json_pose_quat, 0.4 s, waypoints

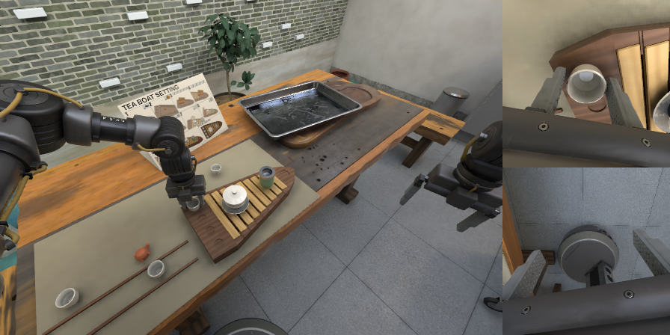R 400 -431 231, 0 0 -100, -59 -81 0, 110. L 512 212 73, 0 0 -100, 16 -99 0, 50. Base. Head 1 46. Camera 130 2 659, 69 2 -72, 3 -100 0
{"right": {"position": [0.400, -0.431, 0.231], "rotation": [0.000, 0.951, -0.308, -0.002], "gripper": 0.110}, "left": {"position": [0.512, 0.212, 0.073], "rotation": [0.000, -0.997, -0.082, 0.000], "gripper": 0.050}, "base": [0.000, 0.000, 0.000], "head": [0.026, 0.808]}

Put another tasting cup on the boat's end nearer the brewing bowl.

{"left": {"position": [0.513, 0.212, 0.083], "gripper": 0.055}, "head": [0.025, 0.808]}
